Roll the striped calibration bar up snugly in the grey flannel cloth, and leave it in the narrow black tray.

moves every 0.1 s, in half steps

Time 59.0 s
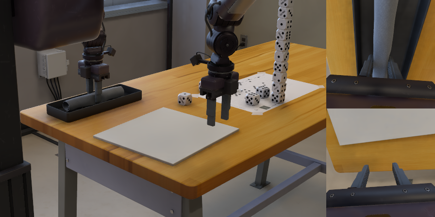C520 R537633590500600500565500576052e552524529 L442652688500600500573500432030e387543657

L516512482
L514508484
L508502490
hold
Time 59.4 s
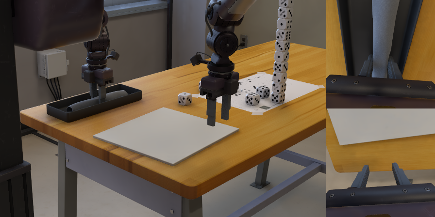C520 R537633590500600500565500576052e552524529 L445655686500600500574500432030e389545657

hold
hold
L498500496500500500517
hold
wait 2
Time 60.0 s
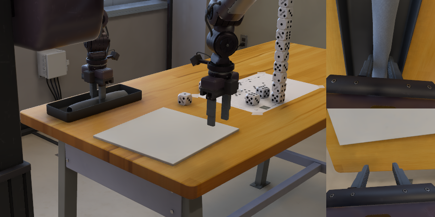C520 R537633590500600500565500576052e552524529 L445655685500600500574500432035e389545657

hold
hold
hold
hold
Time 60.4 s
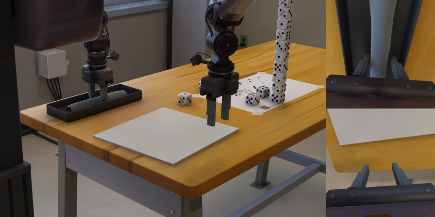C520 R537633590500600500565500576052e552524529 L445655685500600500574500432047e389545657

hold
hold
L500488498
L500468498
L498448498
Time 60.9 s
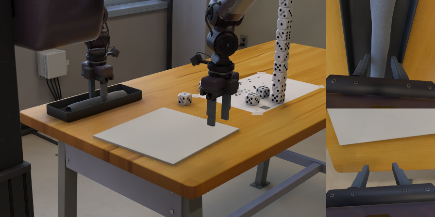C520 R537633590500600500565500576052e552524529 L445650685500600500574500432047e387544657

L498438498
L500426500
L500412500
L500402498e484454506
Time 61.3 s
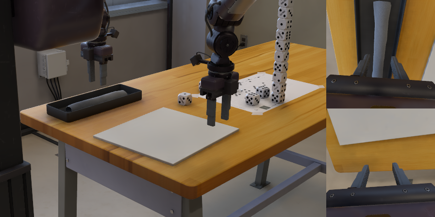C520 R537633590500600500565500576052e552524529 L445633686500600500574500432047e382537658

L498400496e490456506
L498422498e496464504
L498464498
hold
